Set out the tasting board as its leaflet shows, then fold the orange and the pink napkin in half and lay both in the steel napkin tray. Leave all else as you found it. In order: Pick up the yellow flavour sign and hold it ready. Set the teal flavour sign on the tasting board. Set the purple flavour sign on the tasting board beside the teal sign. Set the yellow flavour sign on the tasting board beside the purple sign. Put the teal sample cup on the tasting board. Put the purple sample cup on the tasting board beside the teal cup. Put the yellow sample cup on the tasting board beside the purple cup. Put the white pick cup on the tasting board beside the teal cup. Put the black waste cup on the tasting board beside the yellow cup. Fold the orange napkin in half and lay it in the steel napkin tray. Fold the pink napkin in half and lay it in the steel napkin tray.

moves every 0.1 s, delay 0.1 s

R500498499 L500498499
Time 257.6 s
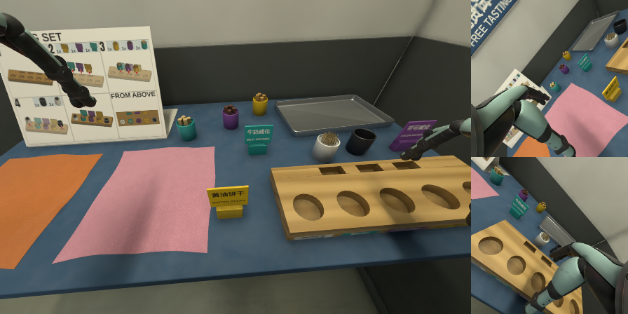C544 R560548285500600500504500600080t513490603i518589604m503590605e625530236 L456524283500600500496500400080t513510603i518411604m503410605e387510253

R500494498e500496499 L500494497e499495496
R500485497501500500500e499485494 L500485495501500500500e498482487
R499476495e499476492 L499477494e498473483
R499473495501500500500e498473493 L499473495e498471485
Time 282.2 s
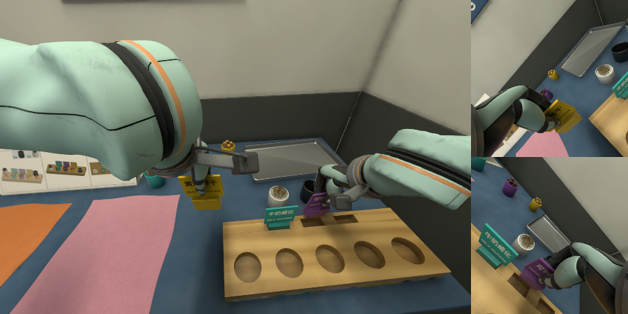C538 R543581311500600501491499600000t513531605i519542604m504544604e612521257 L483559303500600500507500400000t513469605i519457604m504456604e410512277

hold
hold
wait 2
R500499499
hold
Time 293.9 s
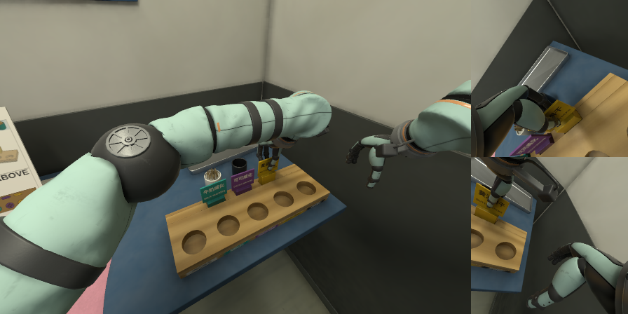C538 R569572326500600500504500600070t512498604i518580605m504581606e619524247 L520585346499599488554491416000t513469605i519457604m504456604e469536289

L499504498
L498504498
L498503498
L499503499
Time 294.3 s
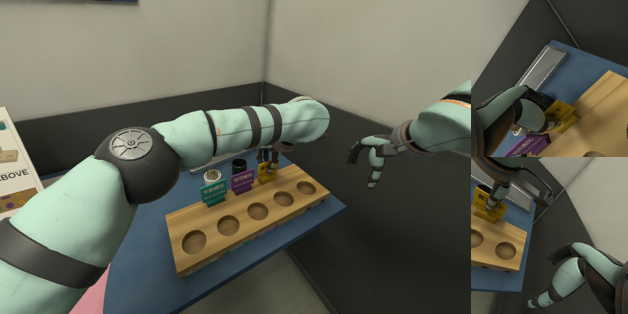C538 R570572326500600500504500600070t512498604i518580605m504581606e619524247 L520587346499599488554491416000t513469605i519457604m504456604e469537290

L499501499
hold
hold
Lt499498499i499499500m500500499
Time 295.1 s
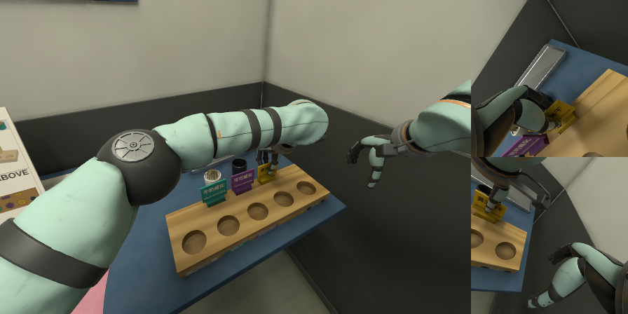C538 R570572326500600500504500600070t512498604i518580605m504581606e619524247 L520588346499599488554491416003t513471605i520455604m504454605e469537290

Lt500502500i501497500m500497500
Lt500508499i500491500m500491500
Lt500512499i500485501m500486500
Lt500516499i500481501m499484500
Lt500517500i499480501m499482501
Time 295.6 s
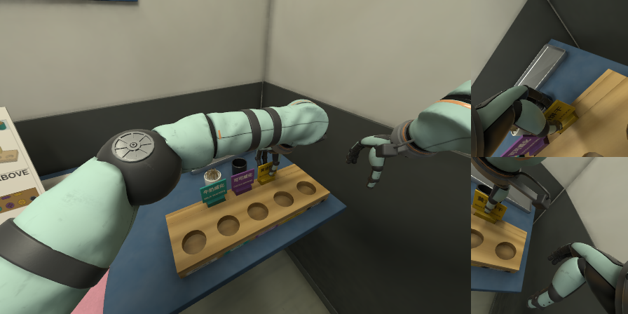C538 R570572326500600500504500600070t512498604i518580605m504581606e619524247 L520588346499599488554491416023t513479605i520444605m504443605e469537290

Lt500518500i498480500m499481501
Lt500515500i498485500m500484500
hold
hold
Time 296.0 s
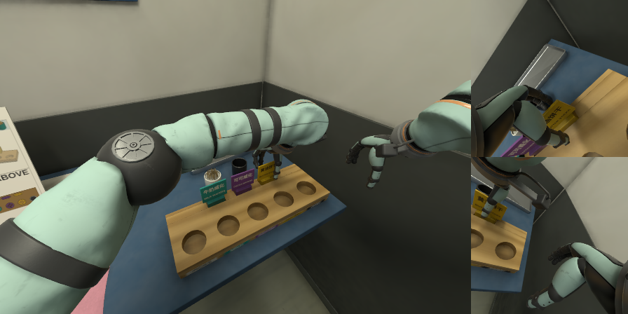C538 R570572326500600500504500600070t512498604i518580605m504581606e619524247 L520588346499599488554491416065t513499605i518421606m504422605e469537290

hold
hold
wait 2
L498492498
L498481498
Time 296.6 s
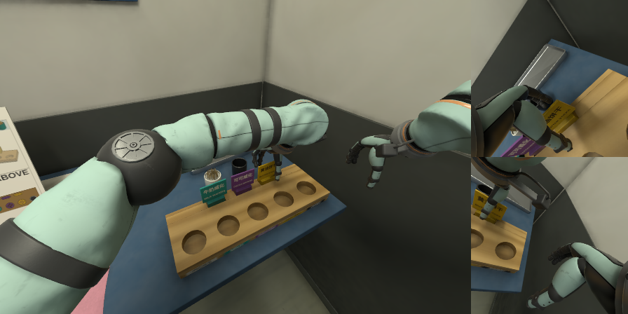C538 R570572326500600500504500600070t512498604i518580605m504581606e619524247 L520588346499599488554491416069t513502604i518420605m504420605e469537290

L497472498
L494470498500501500500
L484473497500502500500
L468478495500504500500
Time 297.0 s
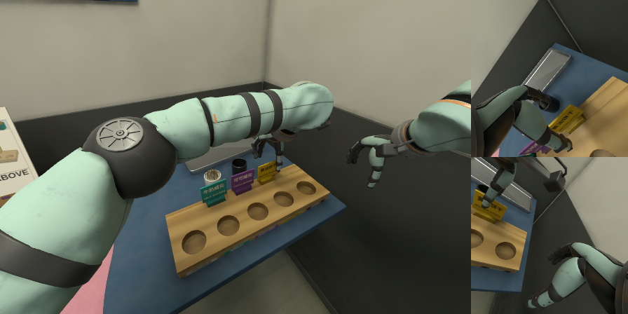C538 R569572326500600500504500600070t512498604i518580605m504581606e619524247 L516576345499599489553491416069t513502604i518420605m504420605e465530289

L455484494501506499500
L449490494501506499500
L448493494500506500500
L449495494500506500500
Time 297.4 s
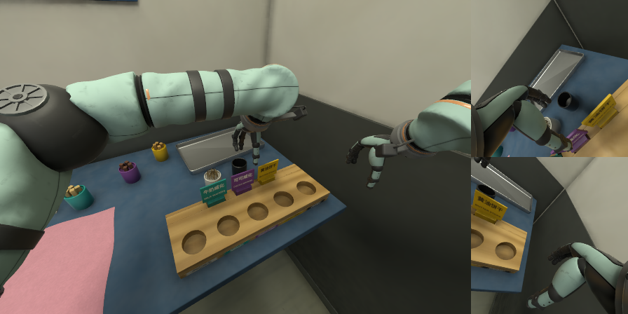C538 R570572326500600500504500600070t512498604i518580605m504581606e619524247 L499571343499600491546492411069t513502604i518420605m504420605e440524291

L449497494500506500500
L448498494500506500500
L448499494501506500500
L448500494501506500500
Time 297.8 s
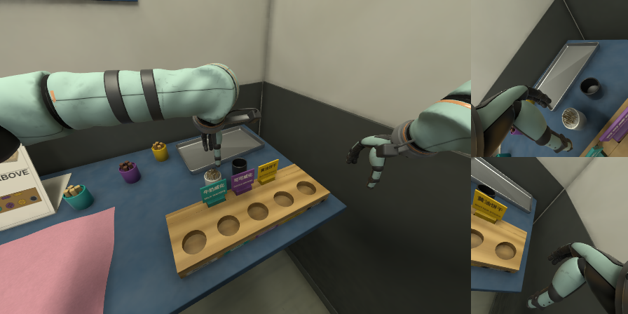C538 R570572326500600500504500600070t512498604i518580605m504581606e619524247 L476570341499600492537493407069t513502604i518420605m504420605e415524286

L448501494500507500500
L449502495500507500500
L450502495501506500500
L450502494501506500500
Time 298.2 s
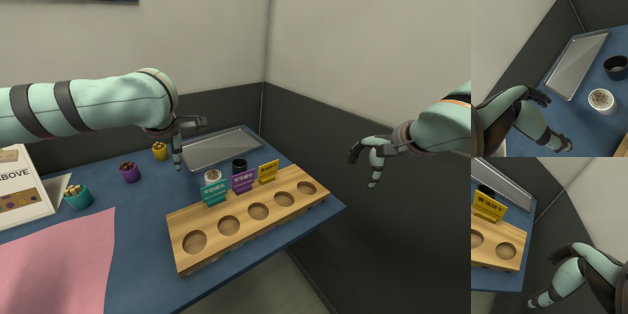C538 R570572326500600500504500600070t512498604i518580605m504581606e619524247 L454571339499600494527495404069t513502604i518420605m504420605e395529276

L449502494500506500500
L449502494500506499500
L450503494501506499500
L450504494501506500500
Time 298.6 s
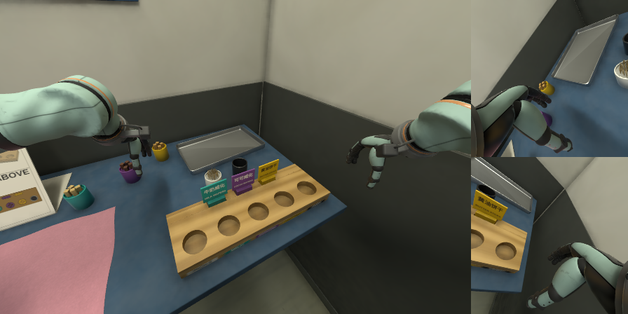C538 R570572326500600500504500600070t512498604i518580605m504581606e619524247 L429573336499600496516496401069t513502604i518420605m504420605e380533260

L450504494501506500500
L451504494501506500500
L451505495501506500500
L451507495501506499500
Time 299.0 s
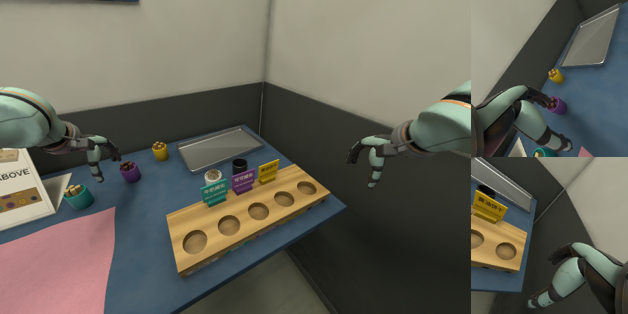C538 R570572327500600500504500600070t512498604i518580605m504581606e619524247 L406576334499600498506498400069t513502604i518420605m504420605e372534245

L452507494502506500500
L455508494502506500500
L463509495501505500500
L474509497500503500500
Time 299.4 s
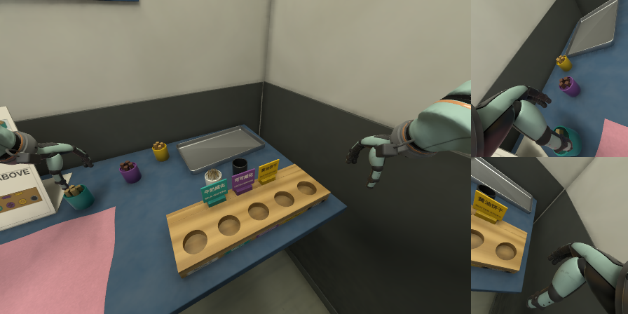C538 R570572327500600500504500600070t512498604i518580605m504581606e620524247 L388580332500600500498500400069t513502604i518420605m504420605e370534236

L486506498500502500500
L495502498
hold
hold
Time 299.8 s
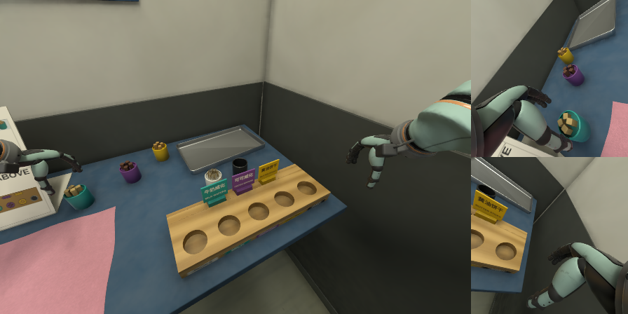C538 R570572327500600500504500600070t512498604i518580605m504581606e619524247 L383583331500600500496500400069t513502604i518420605m504420605e370534235

hold
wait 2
L503498500
hold
hold
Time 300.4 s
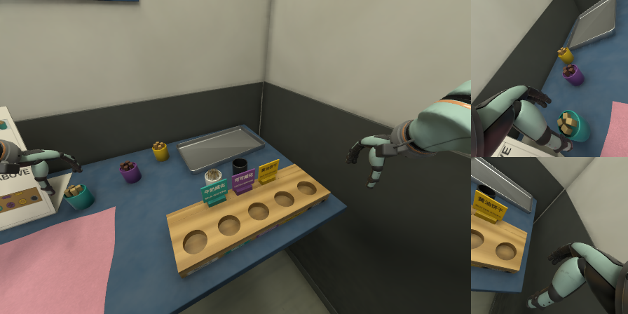C538 R570572327500600500504500600070t512498604i518580605m504581606e619524247 L383583331500600500496500400069t513502604i518420605m504420605e370534235

hold
L501508499t500495500i500504500m500505500
L501518500500500501500
L500522500t500495500i500504500m500505500
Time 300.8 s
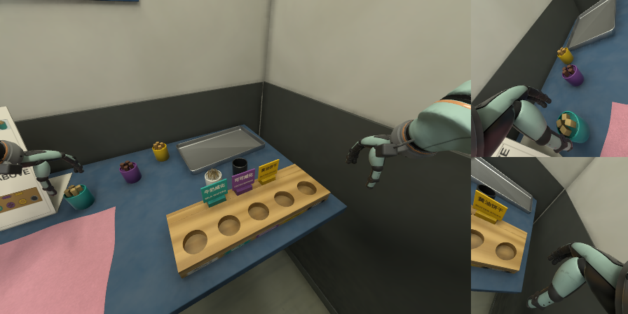C538 R570572327500600500504500600070t512498604i518580605m504581606e619524248 L384587332500600500496500400063t513499605i518423605m504423605e370534236

L500523499t500495500i500504500m500505500
L501520499t500495500i500505500m500505500
L501515499t500495500m500505500
L500507499t500501500i500505500m500505500
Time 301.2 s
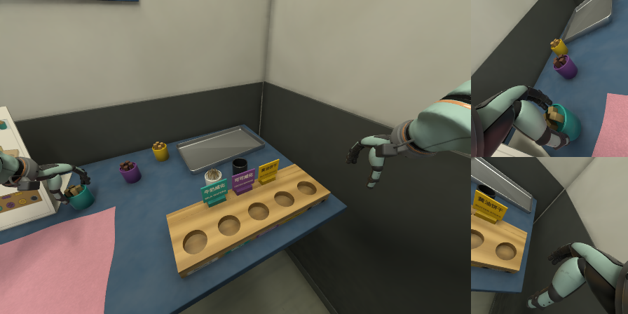C538 R570572327500600500504500600070t512498604i518580605m504581606e619524247 L384596332499600500496500400053t513494605i518428605m504429605e370536237

L500501499i500505500m500505500
Li500505500m500505500
Lt500501500i500505500m500505500
Li500505500m500505500
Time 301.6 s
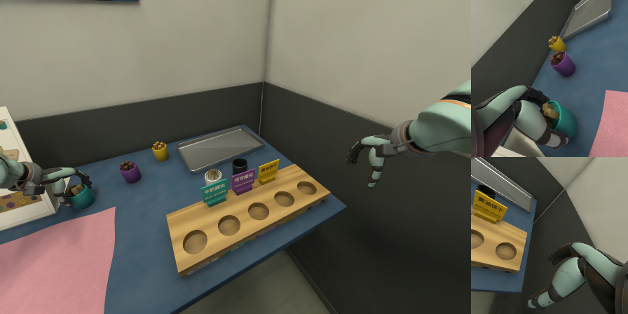C538 R570572327500600500504500600070t512498604i518580605m504581606e619524247 L383597332499600500496500400049t513496605i518433605m504434605e370536237

Li500505500m499500500
Lt500494500i500502500m500501500
Lt501483499i500508498m500503499
Lt501472497i499514497m500508498
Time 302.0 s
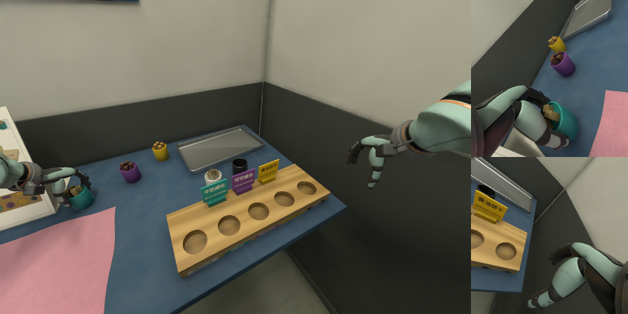C538 R570572327500600500504500600070t512498604i518580605m504581606e619524247 L383597332499600500496500400047t513495604i518435606m504435605e370536237

Lt502471496i499517496m500509498
Lt502471495i499519496m500511498
hold
L501497499
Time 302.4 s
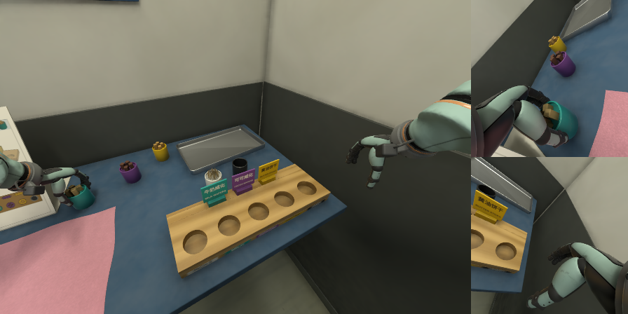C538 R570572327500600500504500600070t512498604i518580605m504581606e619524247 L383597332499600500496500400045t513493605i518435605m503436605e370536237

L502491499m501510497
L506483498
L518479495
L530477492
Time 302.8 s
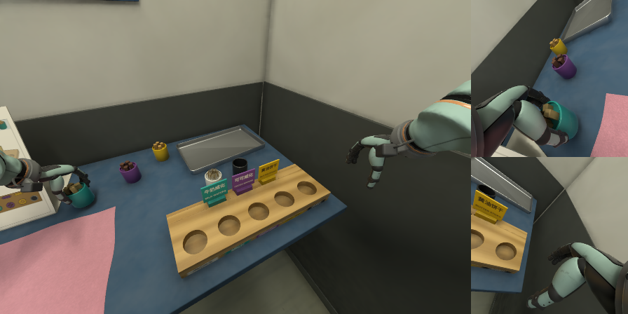C538 R570572327500600500504500600070t512498604i518580605m504581606e620524247 L386593331499600500496500400044t513493605i518436605m503436605e370535236

L539476490
L544477489
L546478490
L547479490
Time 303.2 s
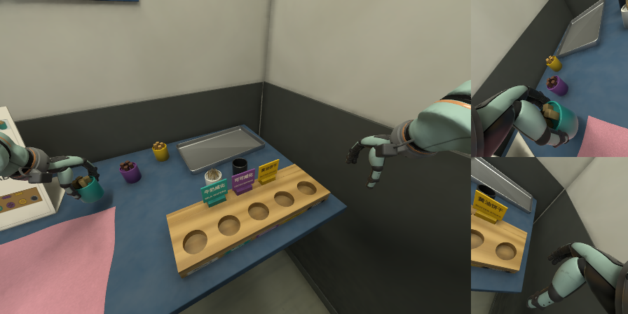C538 R570572327500600500504500600070t512498604i518580605m504581606e619524248 L403583328499600500496500400044t513493605i518436605m503436605e370534238

L547480489
L547481489e507498522
L547482489
L548483488
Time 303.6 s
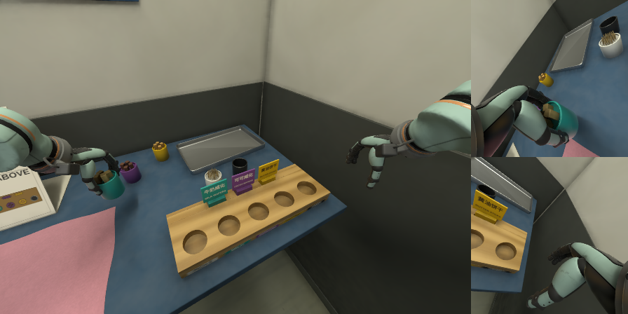C537 R570573327500600500504500600070t512498604i518580605m504581606e619524248 L424575324499600500496500400044t513493605i518436605m503436605e373533246

L548485488
L548486489
L548488489
L548489489e528490535
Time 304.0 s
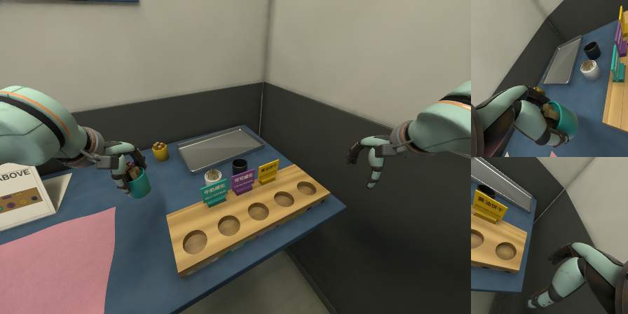C537 R570573327500600500504500600070t512498604i518580605m504581606e619524247 L446569319499600500496500400044t513493605i518436605m503436605e381531261

L549491488e531487533
L549494488
L549498488
L549503488
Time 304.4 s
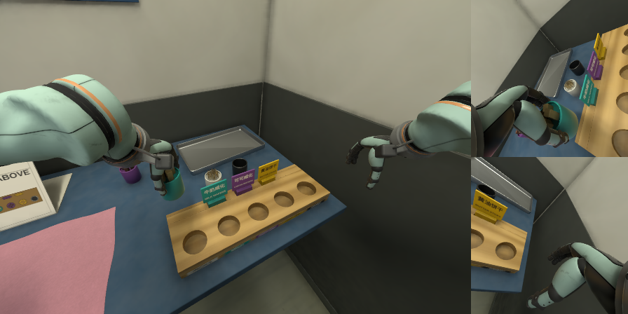C537 R570573327500600500504500600070t512498604i518580605m504581606e619524247 L468567315499600500496500400044t513493605i518436605m503436605e396525275

L546511489
L542519490
L533527492
L522533494
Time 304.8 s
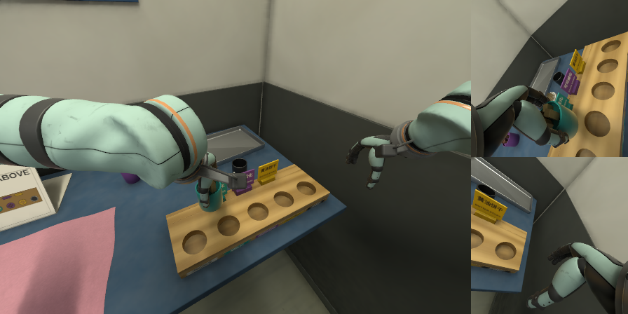C537 R570573327500600500504500600070t512498604i518580605m504581606e619524247 L488574311499600500496500400044t513493605i518436605m503436605e414525286

L511530496
L503521497
L500510498
L499502499
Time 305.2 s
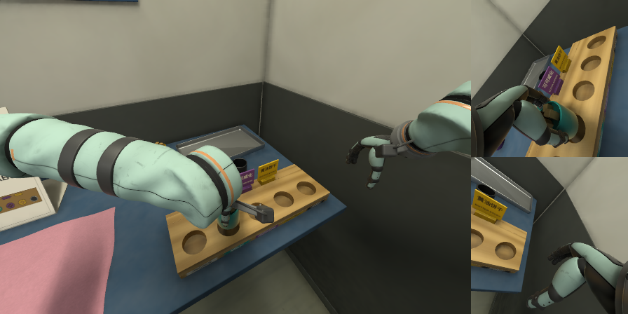C538 R570573327500600500504500600070t512498604i518580605m504581606e619524247 L492586309499600500496500400044t513493605i518436605m503436605e418530289

hold
hold
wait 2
L498498499
L497498498
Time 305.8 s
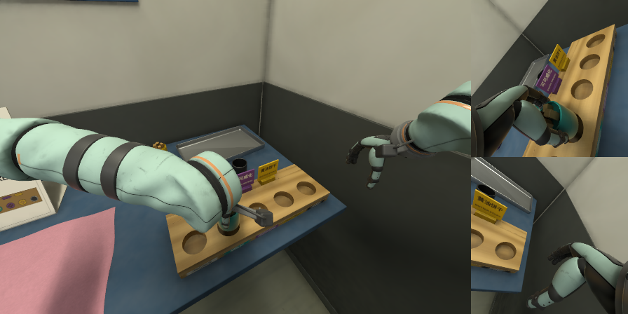C538 R570573327500600500504500600070t512498604i518580605m504581606e619524247 L492586309499600500496500400044t513493605i518436605m503436605e417530289

hold
hold
hold
L500500499501500501500
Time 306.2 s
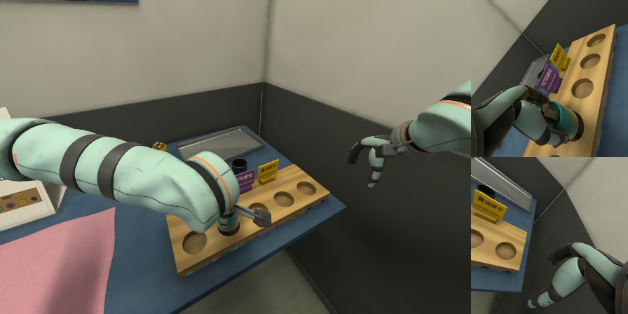C538 R570573327500600500504500600070t512498604i518580605m504581606e619524247 L492586309499600500496500400044t513493605i518436605m503436605e417530289

L502501497503500503500
L502502497504500504500
L501503498
L499504498
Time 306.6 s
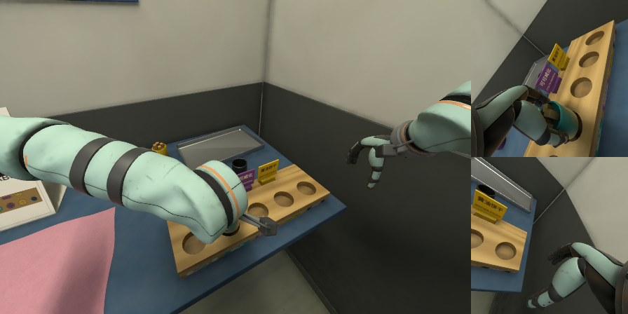C537 R570573327500600500504500600070t512498604i518580605m504581606e619524247 L492588309495600504496504400044t513493605i518436605m503436605e420529290

L499504499
L499504499
L499504499
L500504499
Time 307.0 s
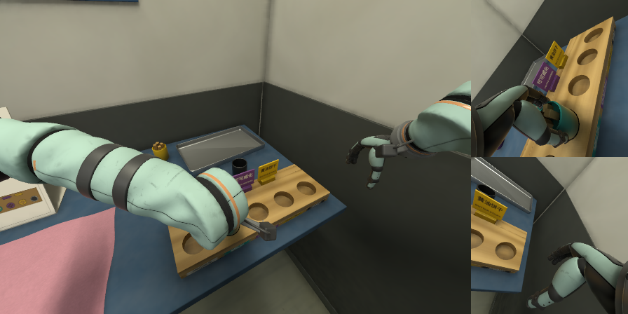C538 R570573327500600500504500600070t512498604i518580605m504581606e619524247 L492590309495600504496504400044t513493605i518436605m503436605e421531291

L500504499
L499504499
L499504499
L499503498
